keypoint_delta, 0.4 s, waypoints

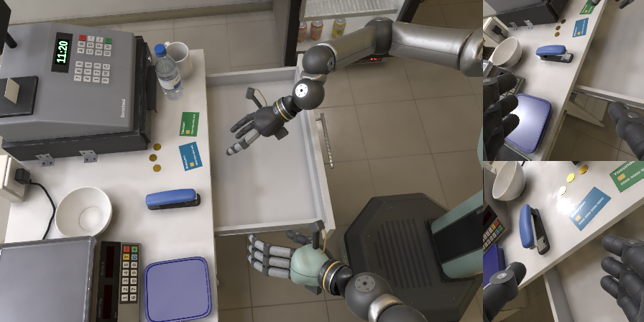R -46 934 476, -76 60 -23, 21 57 79, 75, tips 0 -47 145, 23 45 147, 0 45 147, -23 45 147. L 40 827 183, -64 57 52, 77 51 38, 90, tips 0 55 145, 23 -53 147, 0 -53 147, -23 -53 147. Camera 1855, -3 91 41, 100 3 0

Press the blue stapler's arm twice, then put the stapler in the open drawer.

R419478397498515510478472546t500499500i500500500m500500500r500500500 L488528546452476501486506419t500500500i500500500m500500500r500500500
